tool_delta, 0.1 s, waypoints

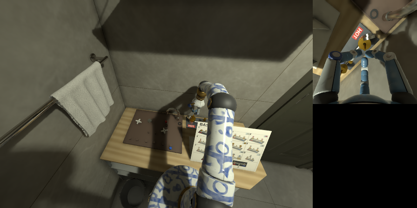R 312 675 585, -1 100 -1, 3 1 100, 10, tips 0 -16 142, 9 5 141, -11 6 141. Base. Camera 833, 0 71 71, 100 0 0

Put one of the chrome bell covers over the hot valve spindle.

R495503505500499501504t500496505i505503505m496503506 B500500500
